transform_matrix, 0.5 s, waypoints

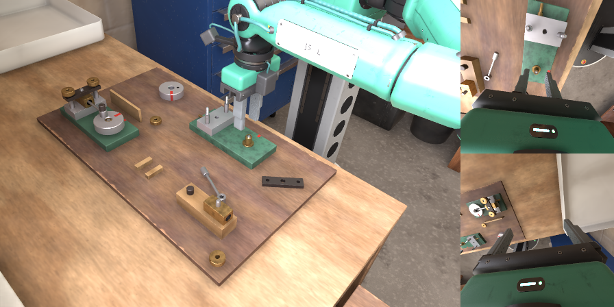R 573 -367 284, 0 0 -100, 0 -100 0, 110. L 412 141 89, 0 1 -100, -100 -8 0, 34. Camera 849 528 518, -53 -52 -67, -73 68 5
right matrix: 1.000 0.000 -0.002 0.573 0.000 -1.000 -0.001 -0.367 -0.002 0.001 -1.000 0.284; gripper: 0.110
left matrix: 0.080 -0.997 0.003 0.412 -0.997 -0.080 0.006 0.141 -0.006 -0.003 -1.000 0.089; gripper: 0.034

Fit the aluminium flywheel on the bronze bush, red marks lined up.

right matrix: 1.000 0.000 -0.002 0.574 0.000 -1.000 -0.001 -0.367 -0.002 0.001 -1.000 0.284
left matrix: -0.062 -0.998 0.003 0.410 -0.998 0.062 0.001 0.035 -0.001 -0.003 -1.000 0.113; gripper: 0.073
